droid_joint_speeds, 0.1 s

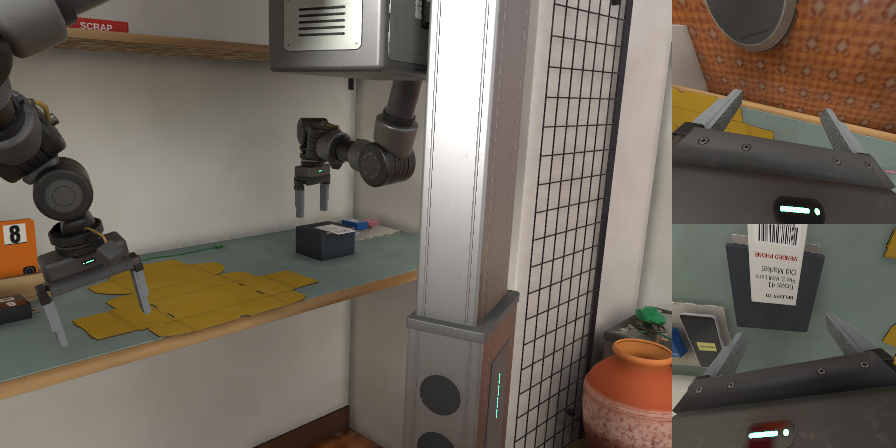R joints 13 10 20 89 19 -106 -40, 454 -471 118, 0 0 -100, 0 100 0, 110. L joints 38 58 -80 110 -53 -24 100, 329 315 88, -1 -24 -97, 43 88 -22, 110. Torso joints 945. Base. Camera -364 866 415, 48 -85 -21, -87 -49 2

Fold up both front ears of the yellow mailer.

[0.00, 0.00, -0.02, 0.01, 0.00, -0.01, 0.01, 0.00, 0.00, 0.01, 0.00, -0.01, 0.01, 0.01, -0.02, 0.00, 0.000, 0.000, 0.000, -0.48]
